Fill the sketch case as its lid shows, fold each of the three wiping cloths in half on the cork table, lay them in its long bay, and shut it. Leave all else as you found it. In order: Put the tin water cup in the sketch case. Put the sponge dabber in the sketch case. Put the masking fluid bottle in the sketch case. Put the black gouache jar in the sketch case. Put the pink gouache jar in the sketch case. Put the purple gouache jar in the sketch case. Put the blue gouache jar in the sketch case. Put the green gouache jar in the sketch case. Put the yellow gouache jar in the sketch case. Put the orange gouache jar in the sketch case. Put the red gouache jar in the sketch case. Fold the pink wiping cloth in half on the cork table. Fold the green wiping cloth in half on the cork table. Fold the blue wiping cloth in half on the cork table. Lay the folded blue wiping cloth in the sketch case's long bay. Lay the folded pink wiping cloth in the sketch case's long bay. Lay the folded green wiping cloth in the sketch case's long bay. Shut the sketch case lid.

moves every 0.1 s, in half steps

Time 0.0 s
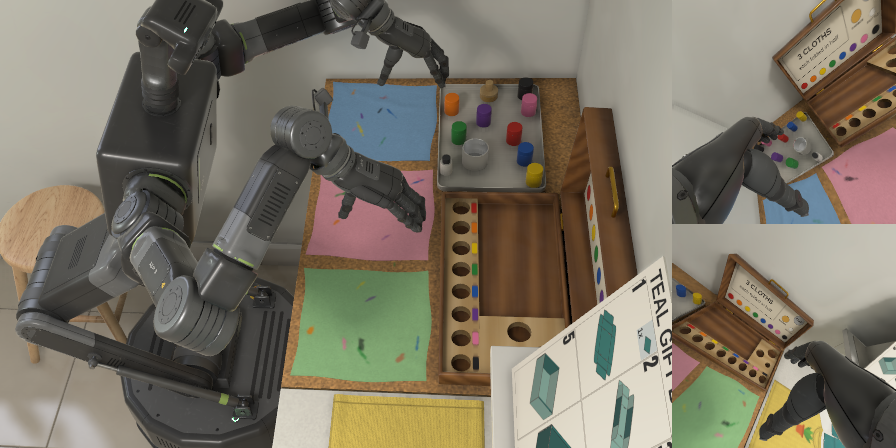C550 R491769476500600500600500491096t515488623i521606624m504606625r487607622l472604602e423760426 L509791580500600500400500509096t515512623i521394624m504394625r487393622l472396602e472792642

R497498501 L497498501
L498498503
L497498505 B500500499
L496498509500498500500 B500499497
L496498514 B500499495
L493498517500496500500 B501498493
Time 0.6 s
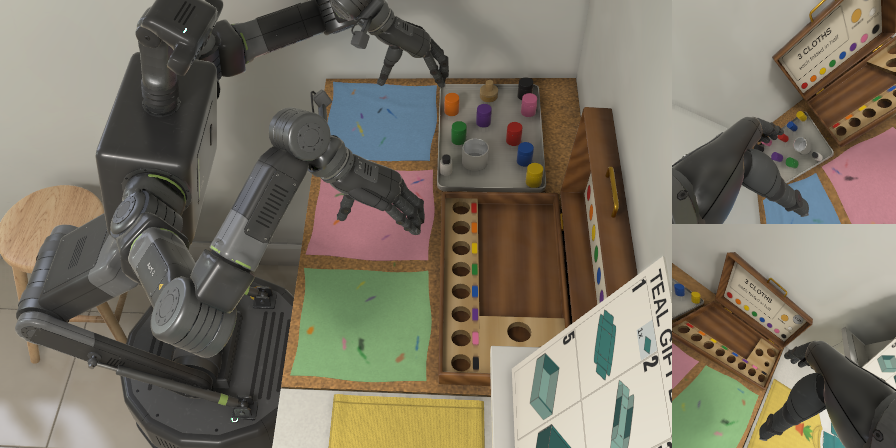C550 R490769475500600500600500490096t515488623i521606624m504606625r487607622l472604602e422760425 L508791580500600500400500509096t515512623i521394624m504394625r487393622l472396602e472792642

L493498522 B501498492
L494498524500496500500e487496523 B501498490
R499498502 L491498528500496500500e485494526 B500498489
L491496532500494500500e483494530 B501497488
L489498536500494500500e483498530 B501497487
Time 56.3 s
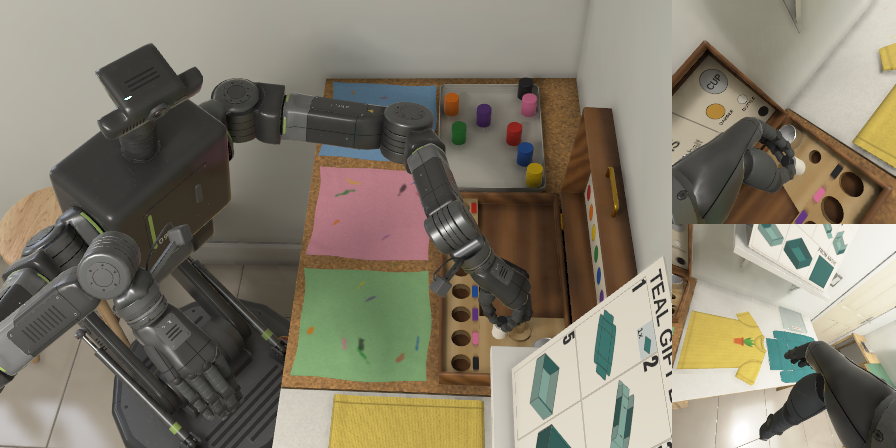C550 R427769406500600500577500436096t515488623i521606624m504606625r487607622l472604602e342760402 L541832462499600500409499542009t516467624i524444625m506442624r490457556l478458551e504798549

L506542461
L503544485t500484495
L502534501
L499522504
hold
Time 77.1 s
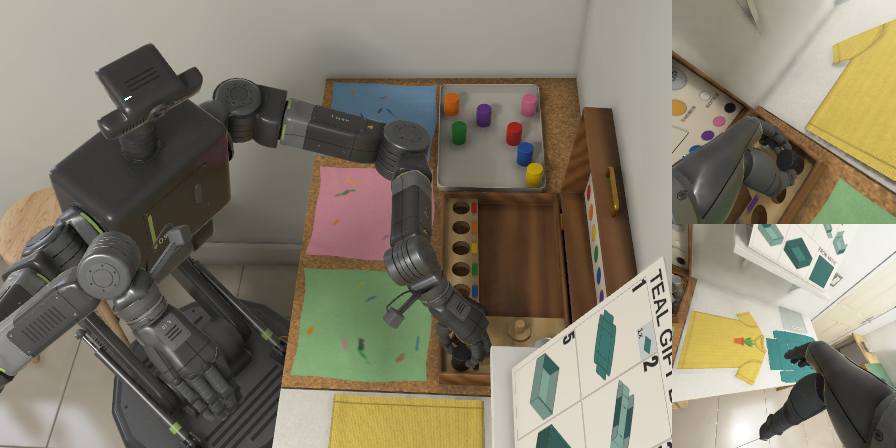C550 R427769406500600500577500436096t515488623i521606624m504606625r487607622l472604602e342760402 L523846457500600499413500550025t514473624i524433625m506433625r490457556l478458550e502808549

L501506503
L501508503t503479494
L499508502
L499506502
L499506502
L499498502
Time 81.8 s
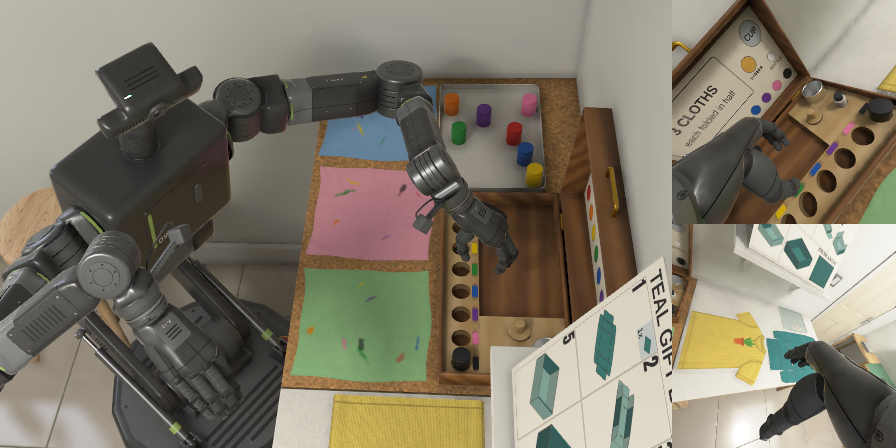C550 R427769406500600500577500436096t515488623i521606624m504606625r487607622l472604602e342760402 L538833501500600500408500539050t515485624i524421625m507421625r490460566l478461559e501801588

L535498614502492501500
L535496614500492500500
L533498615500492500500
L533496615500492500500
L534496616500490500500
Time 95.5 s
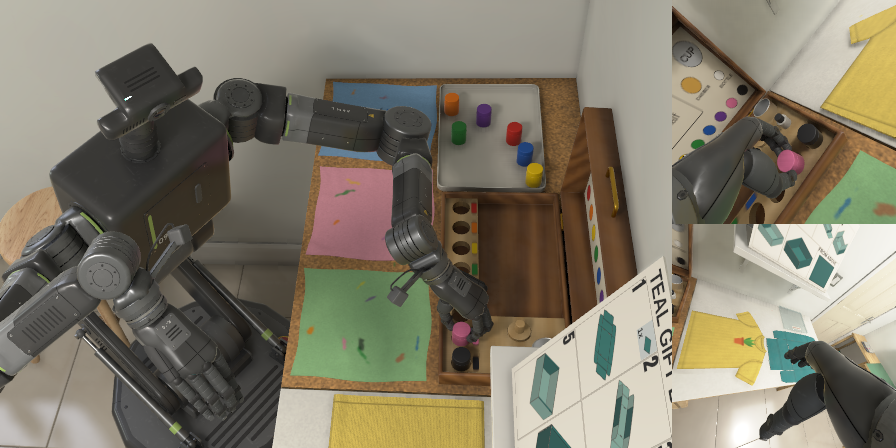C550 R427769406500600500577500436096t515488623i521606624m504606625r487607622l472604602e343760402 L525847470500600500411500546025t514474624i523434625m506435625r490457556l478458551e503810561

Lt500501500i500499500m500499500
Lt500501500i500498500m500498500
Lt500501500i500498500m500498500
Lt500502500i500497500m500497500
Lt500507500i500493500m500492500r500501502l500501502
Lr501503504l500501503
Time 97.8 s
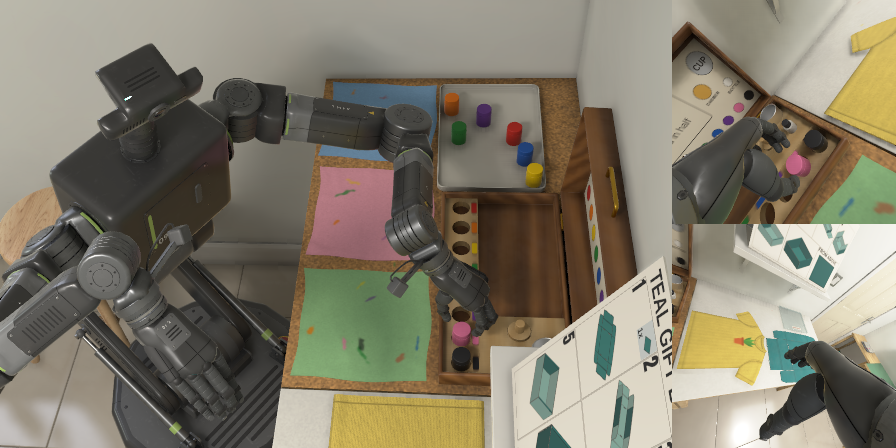C550 R427769406500600500577500436096t515488623i521606624m504606625r487607622l472604602e343760402 L525840470500600500411500546044t515483624i524424625m506424625r490460566l479461560e503808560

L504460527500498500500m500497500
L505460547
L509470573500496500500
L515484594500494500500
L517496609500492500500e491488602
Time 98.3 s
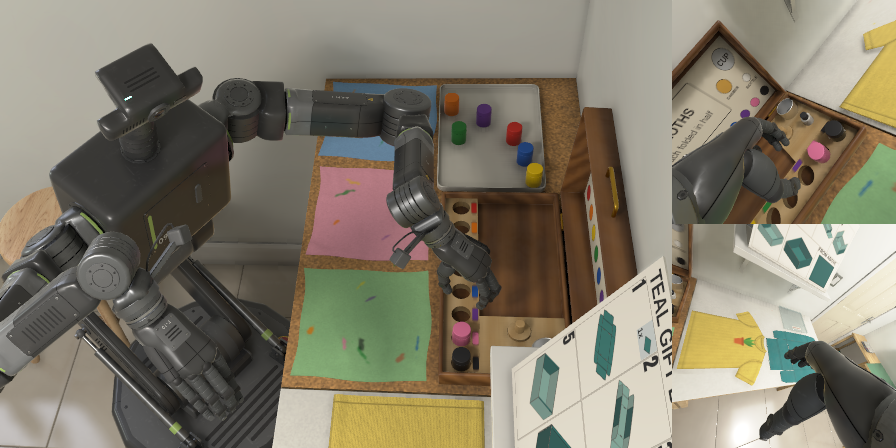C550 R427769406500600500577500436096t515488623i521606624m504606625r487607622l472604602e342760402 L527833483500600500410500544050t515485624i524421625m506421625r490460566l479461560e504805571

L520498616500492500500
L519498617500494500500
L518498615500494500500
L519498617500494500500
L519498617500494500500
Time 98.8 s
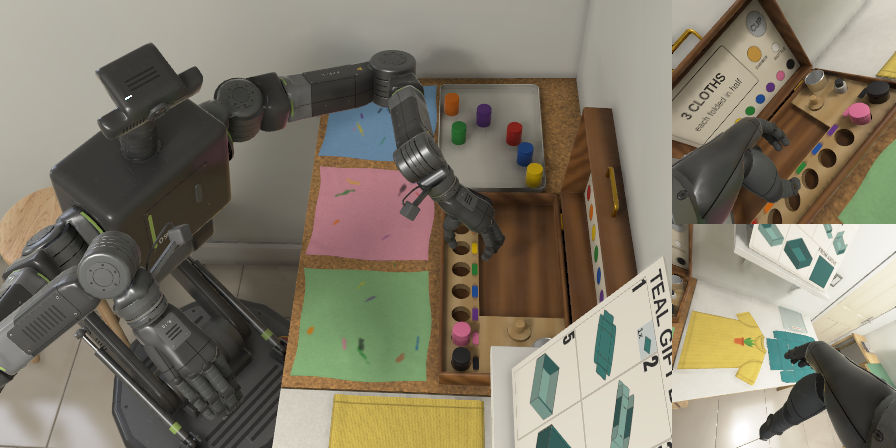C550 R427769406500600500577500436096t515488623i521606624m504606625r487607622l472604602e343760402 L532833510501600500408501538050t515485624i524421625m506421625r490460566l479461560e498801597

L517498616500494500500
L517498616502492501500
L518496615500492500500
L518498615500492500500
L517498616500494500500
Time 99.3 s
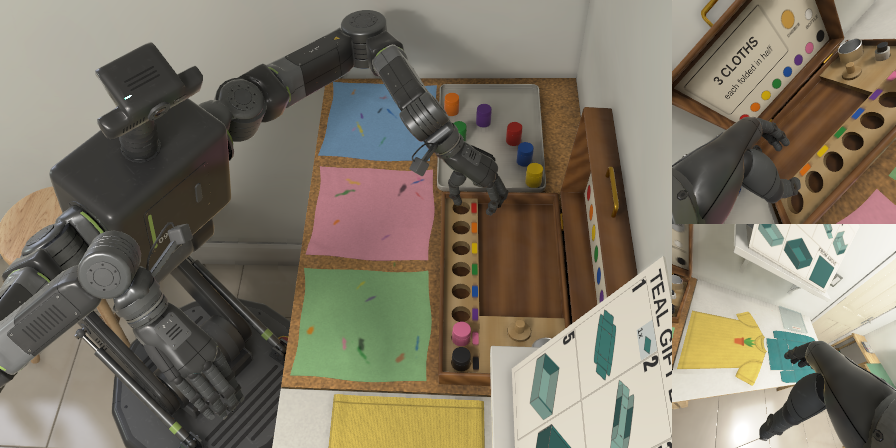C550 R427769406500600500577500436096t515488623i521606624m504606625r487607622l472604602e343760402 L537833537501600500406501533050t515485624i524421625m506421625r490460566l479461560e484793619

L517498616500494500500
L517496616500494500500
L518496615500492500500e432462549
L518496615500492500500e435466541
L520498616500492500500
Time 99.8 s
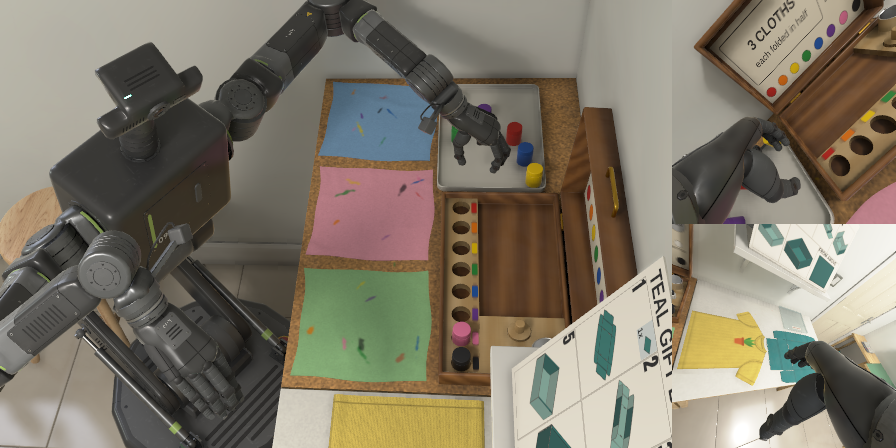C550 R427769406500600500577500436096t515488623i521606624m504606625r487607622l472604602e343760402 L541833564500600500404500528050t515485624i524421625m506421625r490460566l479461560e468782633

L519498617500494500500
L517498616500494500500
L515496615500494500500
L518496615500492500500
L518496615500492500500
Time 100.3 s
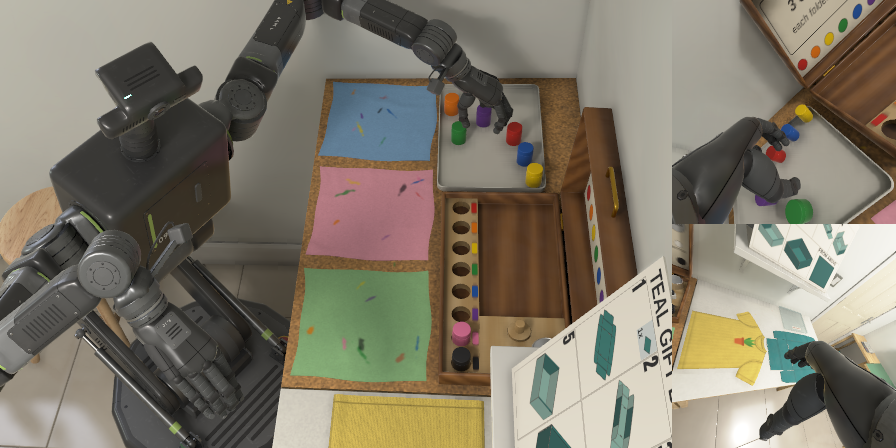C550 R427769406500600500577500436096t515488623i521606624m504606625r487607622l472604602e343760402 L546833592500600500403500523050t515485624i524421625m506421625r490460566l479461560e456775638

L518500612501492498500e475500510
L515506601501494498500
L512516584500496500500
L509526559
L506534535502498501500
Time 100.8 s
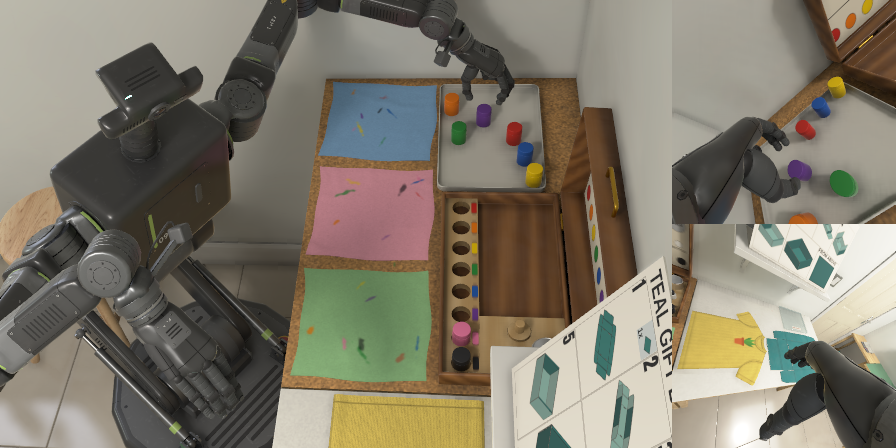C550 R427769406500600500577500436096t515488623i521606624m504606625r487607622l472604602e343760402 L550836614500600499402500518050t515485624i524421625m506421625r490460566l479461560e452776640

L501532513
L499520504501498498500
L497508501
L498502499
hold
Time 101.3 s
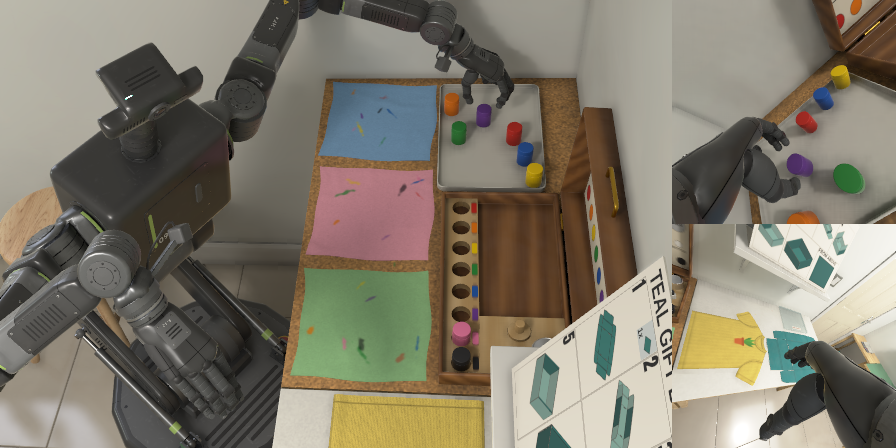C550 R427769406500600500577500436096t515488623i521606624m504606625r487607622l472604602e343760402 L550841616501600500402501517050t515485624i524421625m506421625r490460566l479461560e452776640

hold
hold
L498496499
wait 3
L498496496
hold
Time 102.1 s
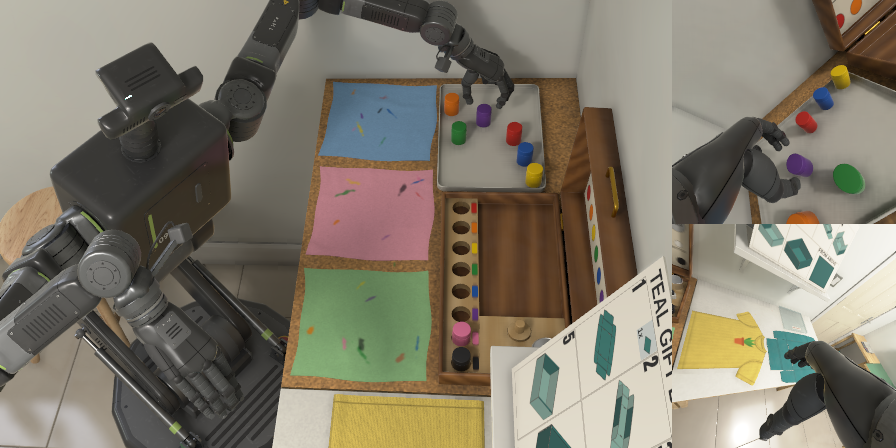C550 R427769406500600500577500436096t515488623i521606624m504606625r487607622l472604602e343760402 L550841616501600500402501517050t515485624i524421625m506421625r490460566l479461560e452776640

hold
hold
L498504499
L498510499502500501500
L499516497
L501518498
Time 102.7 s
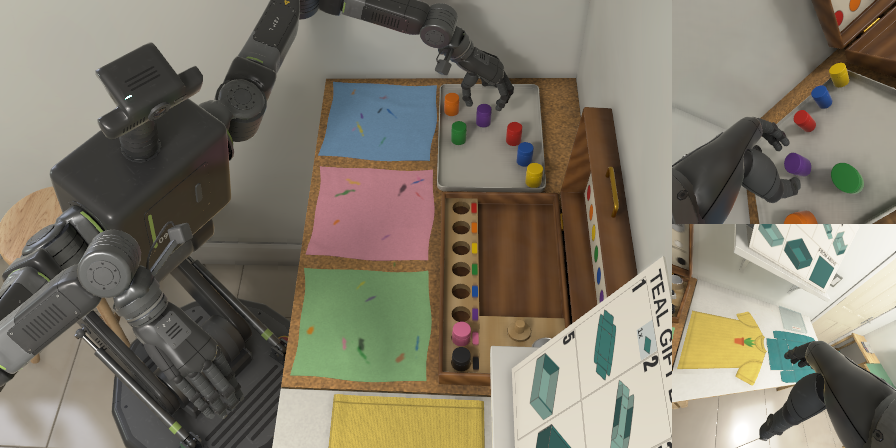C550 R427769406500600500577500436096t515488623i521606624m504606625r487607622l472604602e343760402 L550843616500600500402500517050t515485624i524421625m506421625r490460566l479461560e453776640

L499520497500502500500
L498520499
L498516499
L498510499
hold
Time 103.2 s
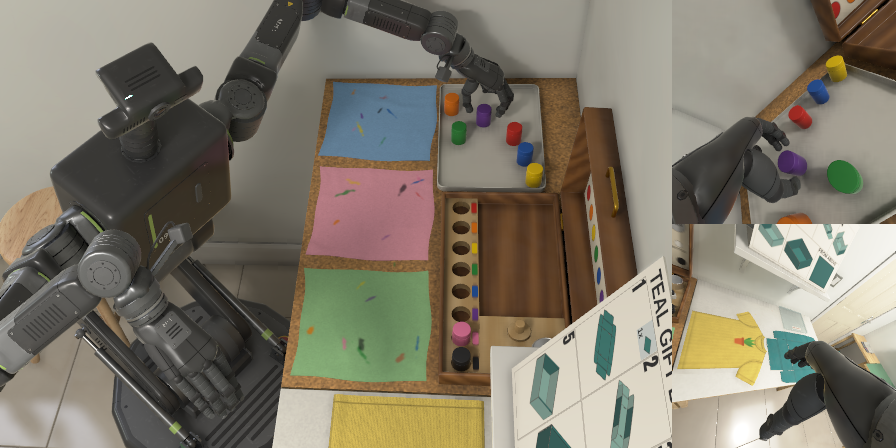C550 R427769406500600500577500436096t515488623i521606624m504606625r487607622l472604602e343760402 L550848616500600500402500518050t515485624i524421625m506421625r490460566l479461560e454777639

hold
L498498499
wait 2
Lt500494500i500505500m500505500
hold
Li500505500m500505500
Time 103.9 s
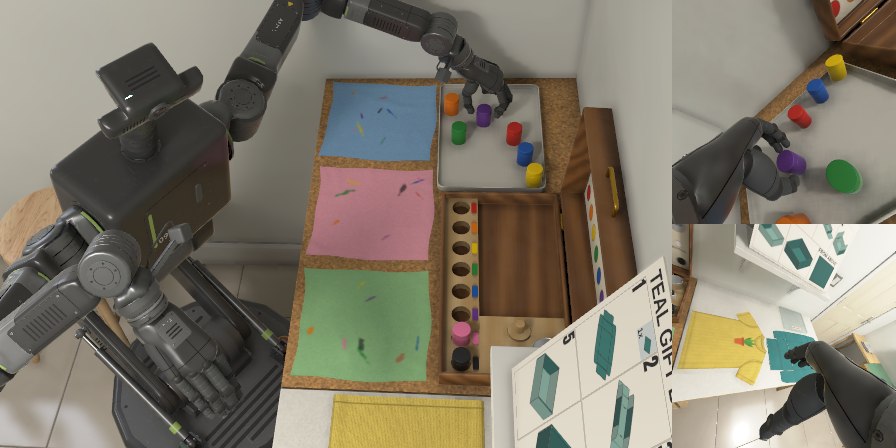C550 R427769406500600500577500436096t515488623i521606624m504606625r487607622l472604602e343760402 L550848616500600500402500518041t515481624i524425625m506425625r490460566l479461560e454777639

Lt500496500i500505500m500505500
Lt500496500i500505500m500505500
Lt500496500i500505500m500505500
Lt500496500i500505500m500505500
Lt500496500i500505500m500505500
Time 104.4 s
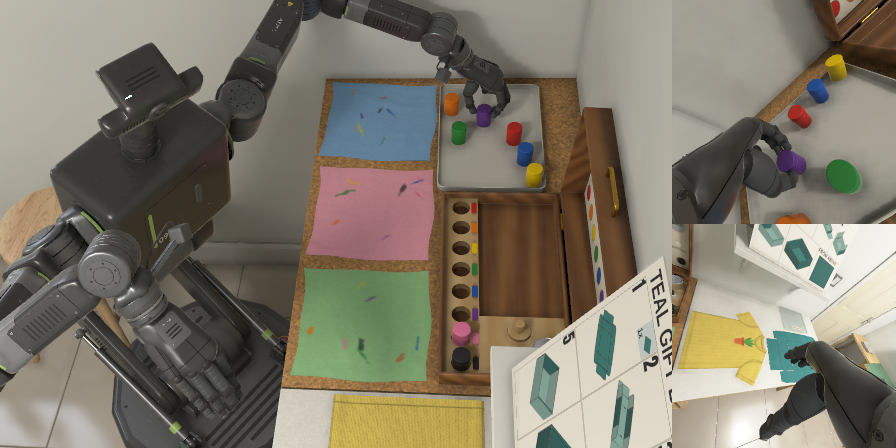C550 R427769406500600500577500436096t515488623i521606624m504606625r487607622l472604602e343760402 L550848616500600500402500518030t515476625i524432626m506432625r490460566l479461560e454777639

Lt499500500i500505500m500505500
Lt500495499i500502499m500502499
Lt501486496i499505498m500505497r500500498l500500498
Lt502476493i499508497m500508496r500500497
Lt502476493i499510497m500510496l501500497
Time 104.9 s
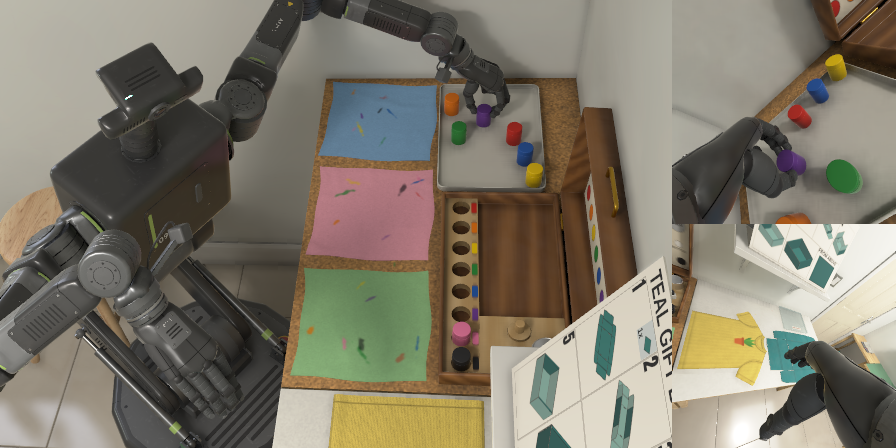C550 R427769406500600500577500436096t515488623i521606624m504606625r487607622l472604602e343760402 L550848616500600500402500518026t515474624i524433625m506433625r490460564l479461558e454777639

Li499511497r500500497
Lr500500497l501500497
hold
Li498511497r500500497l500500498
L498496499t503478493l500500498
L498486499r500499497l500500498
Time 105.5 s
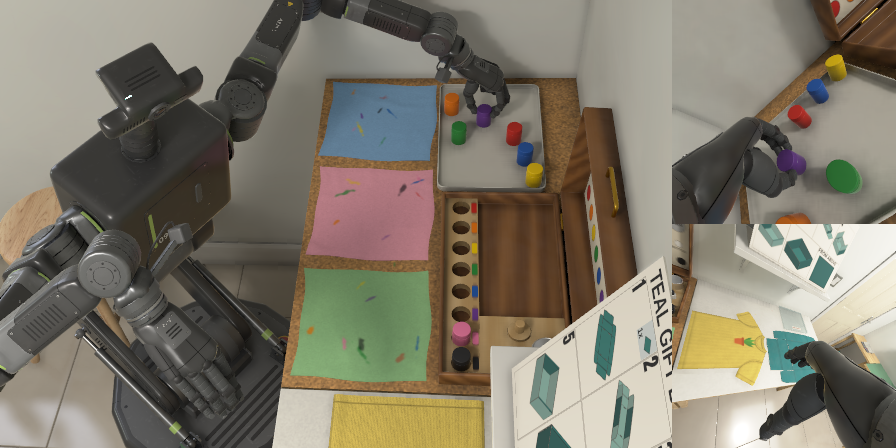C550 R427769406500600500577500436096t515488623i521606624m504606625r487607622l472604602e343760402 L550848616500600500402500518026t515474624i524433625m506433625r490460560l479461554e454777639

L498472499
L498452499i498512497m499511496l500499498
L498436496
L497424483r499499499
L492422464499502502500
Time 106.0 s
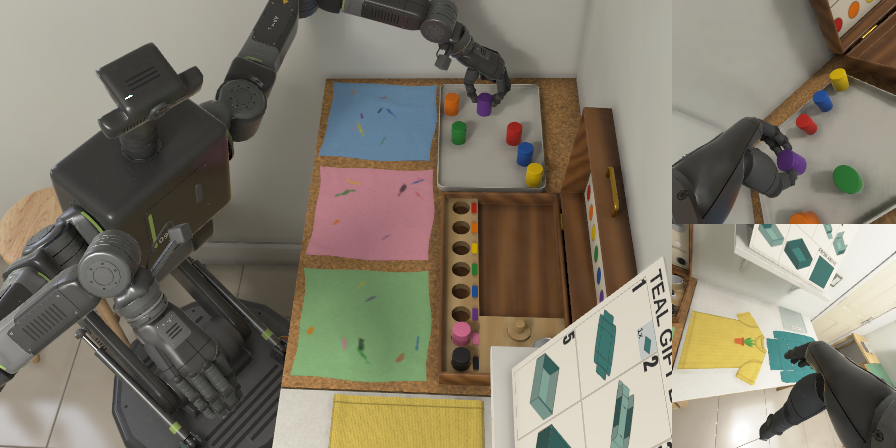C550 R427769406500600500577500436096t515488623i521606624m504606625r487607622l472604602e343760402 L550837615500600500402500518025t515473624i524433625m506434625r490459557l479460552e452775640

L488446430499504502500e503498499
L482474400500506500500m500509497r500499499l500499499e512502496
L480494381500506500500e522506493
L478498380500506500500
L479496379500506500500
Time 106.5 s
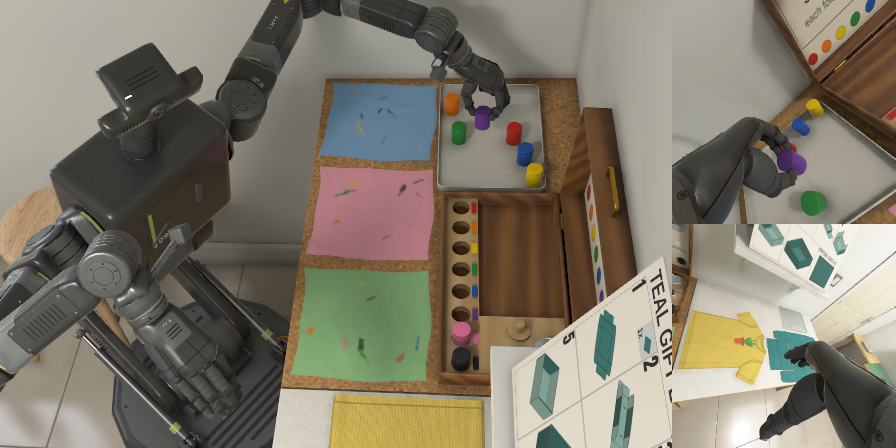C550 R427769406500600500577500436096t515488623i521606624m504606625r487607622l472604602e343760402 L546831593500600500402500522025t516473624i524433625m505434625r490458556l478459551e455776638

L477496378500508500500
L476498379499508502500
L478498380497508501500
L478498380498506499500
L478498380500506500500
